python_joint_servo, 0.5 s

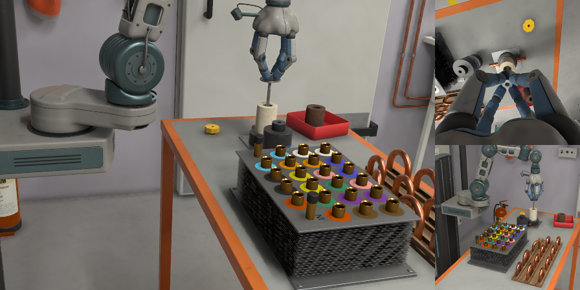R joints 29 -42 10 95 -1 75 -19, 561 0 199, 0 0 -100, 84 54 0, 15, tips 0 -18 158, 18 0 157, 0 16 156, -17 0 157. Torso joints 594. Base. Camera 44 -1222 531, 28 88 -38, 96 -28 6
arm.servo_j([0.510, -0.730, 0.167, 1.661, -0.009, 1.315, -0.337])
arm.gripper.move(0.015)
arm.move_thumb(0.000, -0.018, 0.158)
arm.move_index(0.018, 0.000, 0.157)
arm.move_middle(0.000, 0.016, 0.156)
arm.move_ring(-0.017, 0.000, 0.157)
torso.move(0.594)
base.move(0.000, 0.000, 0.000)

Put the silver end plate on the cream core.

arm.servo_j([0.512, -0.736, 0.173, 1.681, -0.005, 1.290, -0.340])
arm.gripper.move(0.001)
arm.move_thumb(0.000, -0.005, 0.152)
arm.move_index(-0.001, -0.001, 0.147)
arm.move_middle(-0.001, 0.001, 0.148)
arm.move_ring(0.000, -0.002, 0.148)
